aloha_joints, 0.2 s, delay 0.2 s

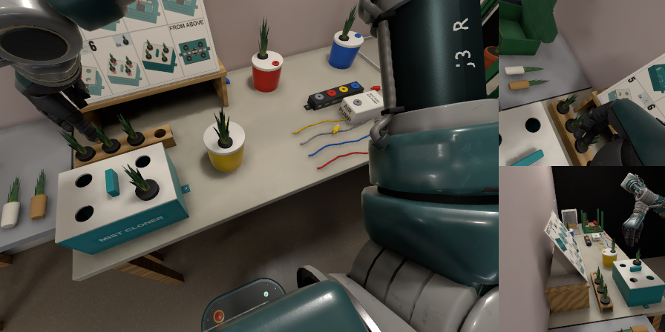R joints 127 15 -106 108 91 -54 63, 457 145 282, -1 0 -100, 81 58 -1, 38, tips 15 20 124, 24 73 126, 7 74 125, -9 40 66, -21 39 59. Torso joints 670. Base. Head -22 57. Camera 117 -27 557, 50 -20 -84, -37 -93 0
[2.222, 0.265, -1.854, 1.891, 1.580, -0.939, 1.096, 0.40, 0.015, 0.020, 0.124, 0.024, 0.073, 0.126, 0.007, 0.074, 0.125, -0.009, 0.040, 0.066, -0.021, 0.039, 0.059, 0.670, 0.000, 0.000, 0.000, -0.379, 1.001]

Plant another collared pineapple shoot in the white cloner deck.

[2.050, 0.085, -1.859, 1.506, 1.618, -0.881, 0.802, 0.40, 0.015, 0.020, 0.125, 0.024, 0.073, 0.126, 0.007, 0.074, 0.125, -0.010, 0.040, 0.066, -0.021, 0.039, 0.059, 0.669, 0.000, 0.000, 0.000, -0.378, 1.001]
